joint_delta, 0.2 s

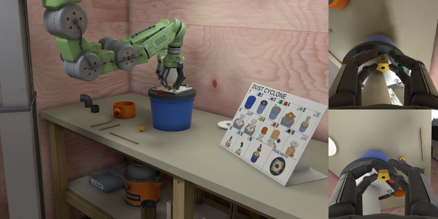R joints -31 20 63 30 65 -145 -98, 522 105 228, -3 13 -99, -99 -16 1, 22, tips 18 -19 147, 18 19 146, -18 21 147, -18 -20 147. L joints 19 8 77 27 67 -145 -127, 558 321 214, 5 -15 -99, 98 19 2, 22, tips 18 19 147, 18 -19 147, -18 -20 147, -18 20 147. Torso joints 726. Base. Camera 109 -1577 594, 21 94 -27, 98 -22 0

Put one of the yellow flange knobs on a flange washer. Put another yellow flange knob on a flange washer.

R501584412492481552456501t500499500m500478491r500523491 L499498500501499500500501t500500500i500501500m500521492r500478492 B500500500
